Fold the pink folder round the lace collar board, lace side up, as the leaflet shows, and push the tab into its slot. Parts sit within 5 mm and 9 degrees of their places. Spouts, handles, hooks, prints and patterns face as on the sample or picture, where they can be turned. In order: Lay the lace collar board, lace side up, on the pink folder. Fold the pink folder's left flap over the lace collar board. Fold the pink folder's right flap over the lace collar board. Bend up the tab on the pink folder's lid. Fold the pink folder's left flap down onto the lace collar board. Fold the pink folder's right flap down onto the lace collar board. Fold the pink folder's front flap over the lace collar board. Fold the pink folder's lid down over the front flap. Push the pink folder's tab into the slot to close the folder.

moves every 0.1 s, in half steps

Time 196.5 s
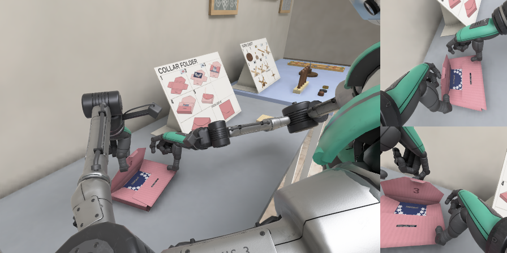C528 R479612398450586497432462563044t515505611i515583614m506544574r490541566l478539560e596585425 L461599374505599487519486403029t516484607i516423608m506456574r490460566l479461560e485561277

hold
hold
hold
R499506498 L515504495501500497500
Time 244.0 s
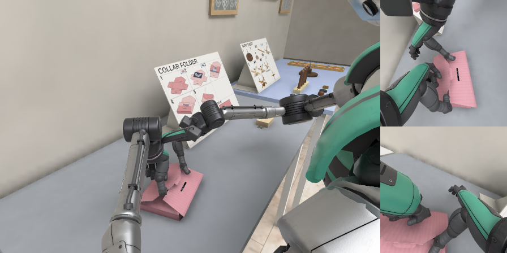C528 R484611391476594475417494555096t515464607i521630607m504631608r487631605l470624585e593579428 L487611365511597480506479402029t516484607i516423607m506457574r490460566l479461559e490571268

R520482491505492496500t500499500
R530494489508488493500
R541504483509484488500
R542514481510482486500 Li500499501
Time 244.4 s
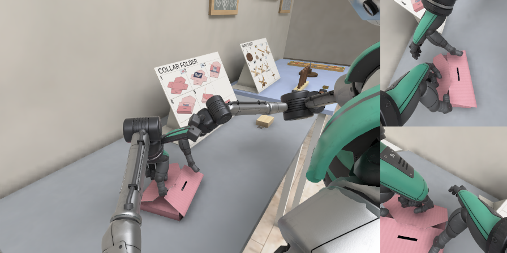C528 R490609389483596478412495547096t515463607i521630607m504631608r487631605l470624585e595577431 L487611365511597480506479402029t516484607i516423607m506457574r490460566l479461559e490571268

R538520482512482485500
R525520487511486490500
R512516491506490494500
R505510496
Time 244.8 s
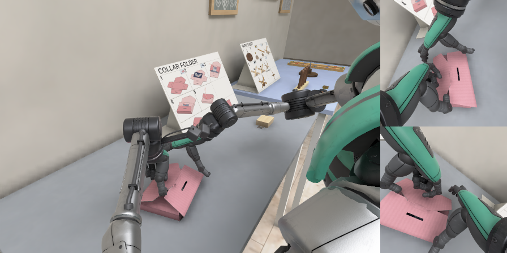C528 R496613386493598484407499537096t515463607i521630607m504631608r487631605l470624585e595577431 L487611365511597480506479402029t516484607i516422608m506457574r490460566l479461559e490571268

R502504499501498497500
hold
hold
hold
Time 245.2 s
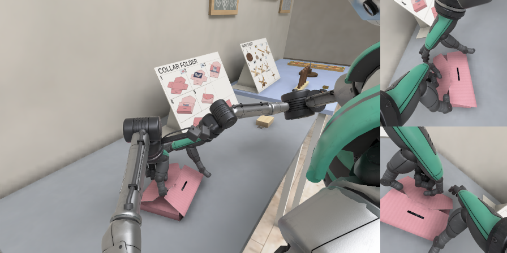C528 R497614386494599484407500536096t515463607i521630607m504631608r487631605l470624585e595576431 L487611365511597480506479402029t516484607i516423608m506457574r490460566l479461559e490571268

R500508500499498503500t500505504i500495504m500495504r500496504l501498503
R500516500497496503500t500506504i500495503m500498501 Li499499501
R501516502495496504500t500502501i500498502m500499502r500498502
R499512503495496504500t500502501i500498501m500499500r500498501
